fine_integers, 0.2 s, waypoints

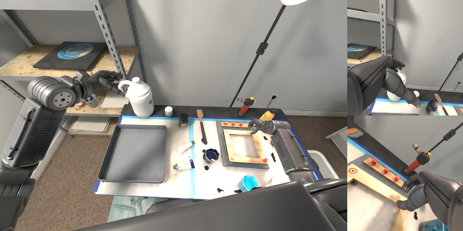R 429 -535 92, -1 1 -100, 93 -36 -1, 29, tips 13 18 105, 20 60 105, 5 60 105, -8 34 55, -18 33 50. L 536 114 439, 16 -76 -63, -99 -12 -11, 81, tips 13 10 103, 18 -89 104, 3 -89 105, -11 -90 102, -24 -88 86. Base. Head -10 53. Camera 120 -9 753, 60 -11 -79, -18 -98 0
42909,-53499,9156,-25785,-17777,28,2924,1255,1848,10459,1979,6023,10510,478,6042,10540,-826,3363,5540,-1789,3298,4963,53615,11355,43886,17960,-16809,9686,8060,1261,1029,10332,1775,-8898,10427,333,-8947,10526,-1057,-9014,10208,-2365,-8785,8575,0,0,0,-1807,9193

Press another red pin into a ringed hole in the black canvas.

49147,-53576,8767,-26080,-17476,18,2917,1245,1819,10435,1995,6078,10521,481,6086,10540,-829,3353,5534,-1776,3304,4970,53654,11325,43843,17950,-16810,9679,8060,1261,1028,10332,1775,-8898,10428,333,-8947,10526,-1057,-9014,10208,-2365,-8785,8576,-4,-7,1,-1799,9196
